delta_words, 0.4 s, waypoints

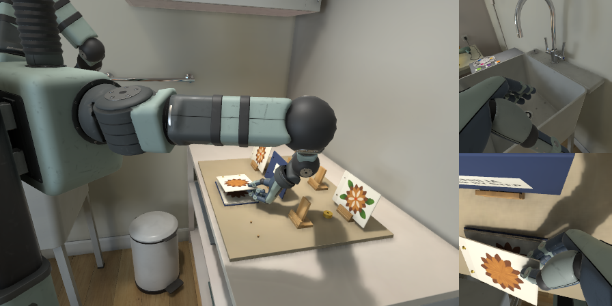R 84 414 734, -81 19 55, 13 98 -14, 0, tips 13 32 104, 20 44 105, 5 43 106, -8 35 48. L -534 208 1021, -2 77 64, 100 0 3, 81, tips 13 10 103, 18 -89 104, 3 -89 105, -11 -90 102. Base. Camera 472, 2 38 92, 100 -4 0

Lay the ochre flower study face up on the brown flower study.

R left 1 down 5 away 1 tipnear 1 tipright 1 open 1t501507498i500496499m500497498r500499501 L right 0 tipaway 0 B500500500
